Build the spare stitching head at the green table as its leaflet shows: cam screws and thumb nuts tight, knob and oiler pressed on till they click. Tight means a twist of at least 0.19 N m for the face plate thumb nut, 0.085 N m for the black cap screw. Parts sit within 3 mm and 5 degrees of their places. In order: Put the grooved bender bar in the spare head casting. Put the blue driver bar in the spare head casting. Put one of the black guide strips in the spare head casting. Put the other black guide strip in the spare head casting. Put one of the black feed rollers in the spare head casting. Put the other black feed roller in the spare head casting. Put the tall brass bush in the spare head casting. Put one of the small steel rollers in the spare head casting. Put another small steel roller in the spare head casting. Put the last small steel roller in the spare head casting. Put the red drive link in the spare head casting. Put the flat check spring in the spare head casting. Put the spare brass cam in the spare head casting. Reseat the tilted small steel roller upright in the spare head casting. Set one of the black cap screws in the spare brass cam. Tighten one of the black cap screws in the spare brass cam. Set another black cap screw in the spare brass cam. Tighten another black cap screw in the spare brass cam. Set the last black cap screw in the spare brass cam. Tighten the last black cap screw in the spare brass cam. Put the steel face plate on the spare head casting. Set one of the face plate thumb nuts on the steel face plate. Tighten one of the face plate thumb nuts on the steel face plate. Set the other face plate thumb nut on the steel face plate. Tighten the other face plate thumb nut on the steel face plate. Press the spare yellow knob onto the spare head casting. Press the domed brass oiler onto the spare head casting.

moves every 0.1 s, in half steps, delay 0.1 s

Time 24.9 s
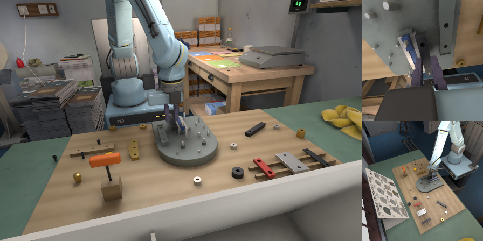C526 R493573396500600499403500478015e456457430

R500508500
R500502500
hold
hold
R500500500500500500510
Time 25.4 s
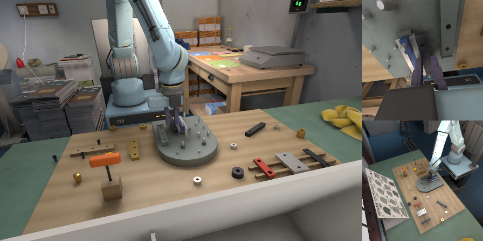C526 R493574396500600499403500478015e457458429

R500500500500500500506e495502497
Re495502497
hold
hold
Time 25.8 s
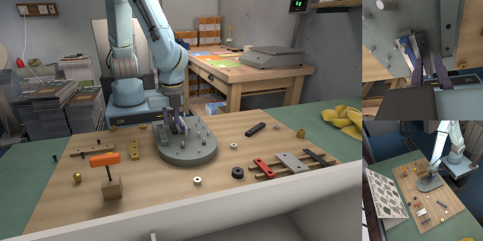C526 R493574396500600499403500478021e456458429

hold
R502492501
R508482502500502500500
R530474499500512500500
R555474498500524500500
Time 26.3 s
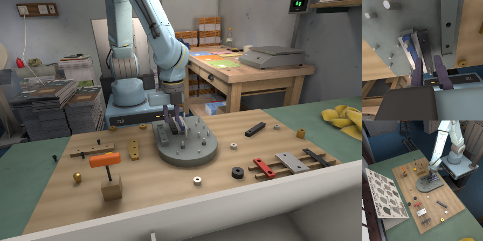C526 R494572396500600499402500479021e456457430

R582486496500538500500
R600498496500546500500
R612506496502550501500
R609508496500550500500
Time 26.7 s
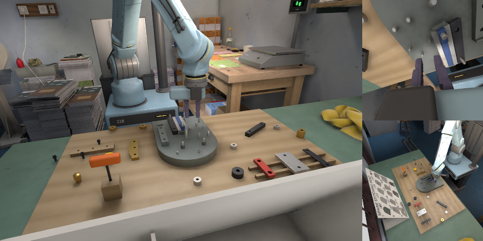C526 R513569395499600499400500509021e466459431

R609512496500550500500
R609512496501550498500
R612512496501550498500e573550496
R609512496500550500500e572554498
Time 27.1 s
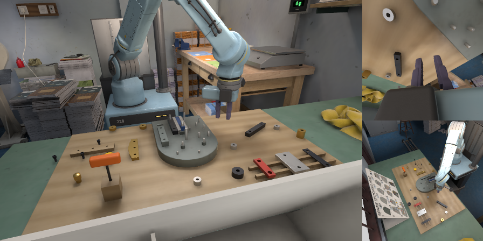C526 R537572394499600500411499546021e483468431

R603514496500546500500
R593516497499542497500
R562516497499528497500
R530512497500514500500
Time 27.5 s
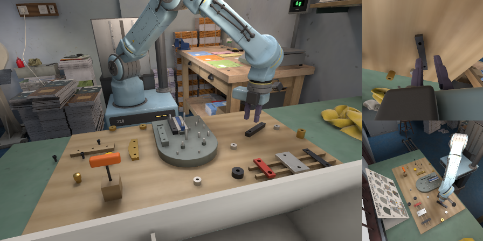C526 R558575393499600500431500572021e499480431

R508506497
hold
R500500500499500497500
hold
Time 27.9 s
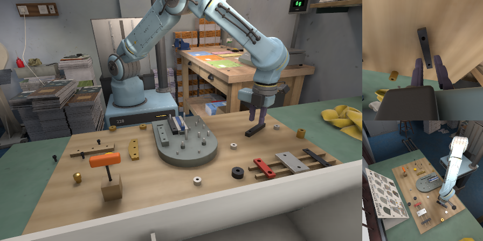C526 R560576393499600500434499575021e502484431

R500500500
R500502500
R500510500
R501518498
R498524499
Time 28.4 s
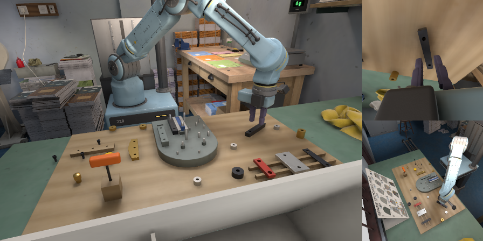C526 R561577393500600500434500575021e502484431

R498522499
R499516502
R499512502
hold
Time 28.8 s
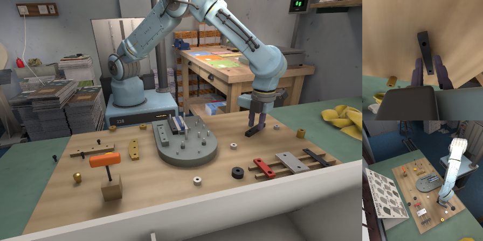C526 R560581393500600500434500575021e503486430

hold
hold
R500500500502500501479
hold
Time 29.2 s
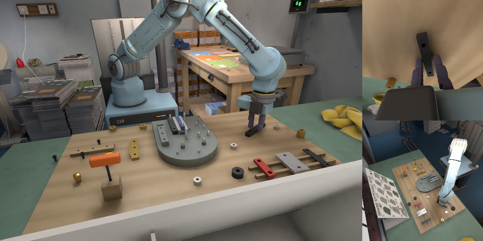C526 R560582393500600500434500575021e503486430

R500500500500500500500
hold
hold
hold
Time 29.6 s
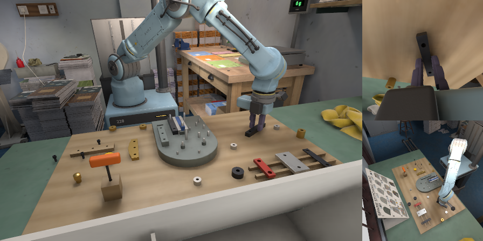C526 R560582393500600500434500575016e503486430

hold
hold
hold
R497492501
R490482502500494500500
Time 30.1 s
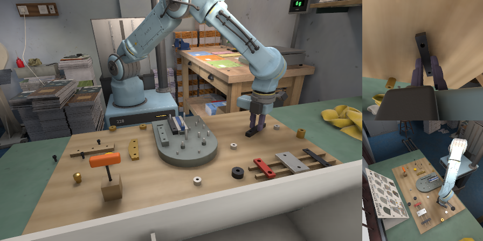C526 R560582393500600500434500575015e503486430

R463470502500480500500
R435462505500464500500
R409462508500450500500
R397466509500442500500
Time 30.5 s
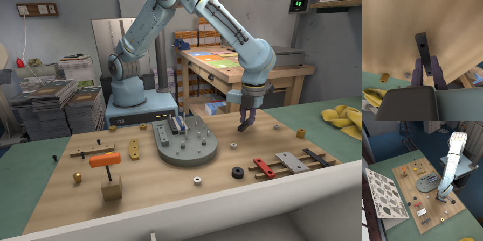C526 R550576394500600500420500560015e497479430

R391468508500440500500
R390468510501440503500
R392468511501440503500
R392470511500440500500
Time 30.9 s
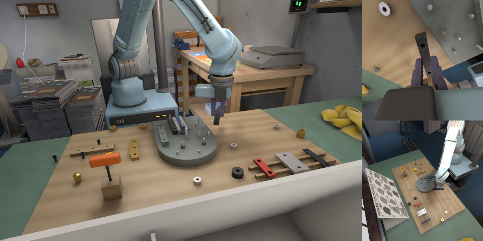C526 R527569396500600500402500520015e479465431

R399476510500444500500
R416484507499454502500e434472507
R446498504501470503500e460486500
R475506501502486501500
